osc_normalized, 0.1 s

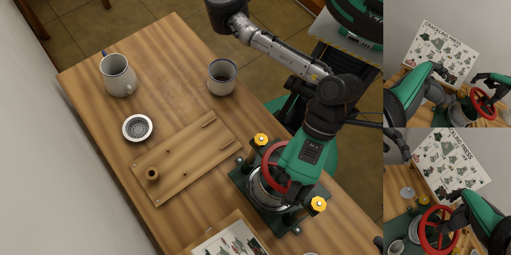R 536 36 295, 0 0 -100, 98 18 0, 76, tips 15 5 126, 23 96 126, 6 96 126, -10 40 66, -21 39 60. L 531 213 320, 15 -89 -42, -99 -17 0, 53, tips 14 -13 125, 23 -80 126, 6 -81 126, -10 -40 66, -21 -39 60. Base. Camera 790 -35 917, -33 -27 -91, -58 81 -3

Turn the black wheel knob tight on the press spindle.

[-0.003, 0.002, 0.002, 0.000, 0.000, 0.000, -1.00, 0.027, 0.014, 0.011, 0.000, 0.000, 0.000, 0.000, 0.000, 0.000, 0.000, 0.000, 0.000, 0.000, 0.000, 0.000, -0.002, -0.001, 0.001, 0.000, 0.000, 0.000, -0.09, 0.000, 0.000, 0.000, 0.000, 0.000, 0.000, 0.000, 0.000, 0.000, 0.000, 0.000, 0.000, 0.000, 0.000, 0.000, -0.003, -0.002, 0.000]
